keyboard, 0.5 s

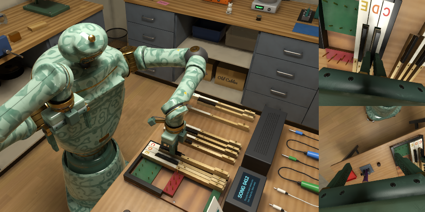R -265 601 552, 0 100 0, 64 0 77, 110. L 51 820 673, 1 100 -2, 50 1 87, 9. Base. Camera 1707, 0 66 75, 100 1 0

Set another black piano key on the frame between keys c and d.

L> f13 x9
